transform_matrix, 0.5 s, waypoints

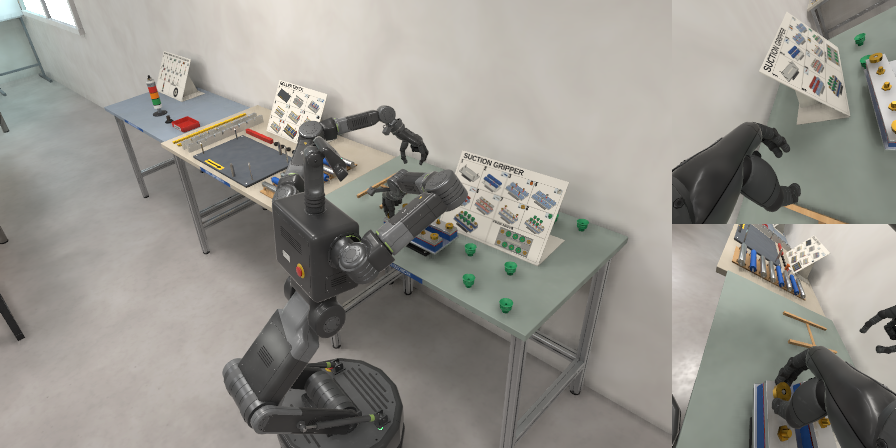R 393 118 949, -1 0 -100, 35 94 0, 18, tips 14 30 124, 23 61 125, 7 65 125, -10 43 56, -22 41 51. L 621 260 1043, 0 -1 -100, -70 71 -1, 47, tips 15 -16 124, 24 -77 125, 6 -77 125, -10 -41 66, -22 -40 59. Base. Camera -577 -1288 2066, 39 74 -55, 85 -52 -11
right matrix: -0.938 0.345 -0.006 0.393 0.345 0.938 0.000 0.118 0.006 -0.002 -1.000 0.949; gripper: 0.018; thumb: 0.014 0.030 0.124; index: 0.023 0.061 0.125; middle: 0.007 0.065 0.125; ring: -0.010 0.043 0.056; little: -0.022 0.041 0.051
left matrix: -0.712 -0.702 0.000 0.621 -0.702 0.712 -0.011 0.260 0.007 -0.008 -1.000 1.043; gripper: 0.047; thumb: 0.015 -0.016 0.124; index: 0.024 -0.077 0.125; middle: 0.006 -0.077 0.125; ring: -0.010 -0.041 0.066; little: -0.022 -0.040 0.059
base: 0.000 0.000 0.000

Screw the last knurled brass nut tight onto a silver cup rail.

right matrix: -0.774 0.633 -0.003 0.393 0.633 0.774 -0.003 0.118 0.000 -0.005 -1.000 0.949; gripper: 0.003; thumb: 0.023 0.063 0.109; index: 0.022 0.047 0.119; middle: 0.006 0.047 0.117; ring: -0.011 0.042 0.056; little: -0.021 0.041 0.052
left matrix: -0.712 -0.702 0.000 0.620 -0.702 0.712 -0.011 0.261 0.008 -0.008 -1.000 1.043; thumb: 0.016 -0.016 0.124; index: 0.024 -0.078 0.125; little: -0.022 -0.040 0.060
